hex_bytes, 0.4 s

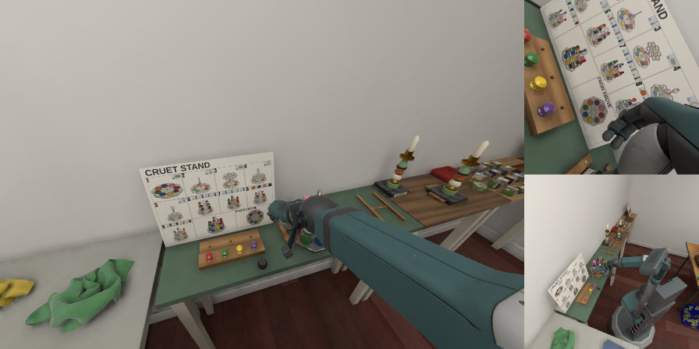R 65 438 374, 18 94 27, -62 -11 78, 40, tips 15 19 124, 24 74 125, 7 74 125. Base. Camera 570, 0 55 83, 100 0 0

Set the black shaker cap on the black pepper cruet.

B7876D93A75371F529949800800800800800800800800800800800800
